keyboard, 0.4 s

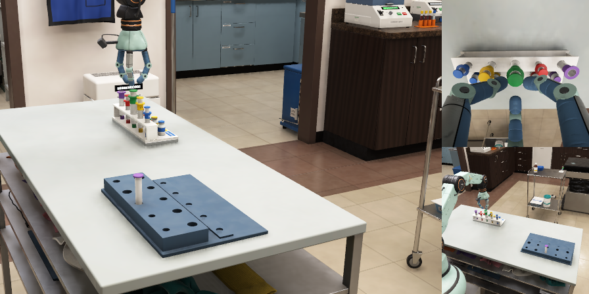R -256 374 1795, 0 100 1, 4 -1 100, 25, tips 0 -21 147, 18 10 146, -17 10 146. Base. Camera 540, 1 31 95, 100 -2 0

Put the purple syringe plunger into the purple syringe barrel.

> d7 r5 s48 z6 thumb 0 -3 0 index 2 1 0 middle -3 1 0
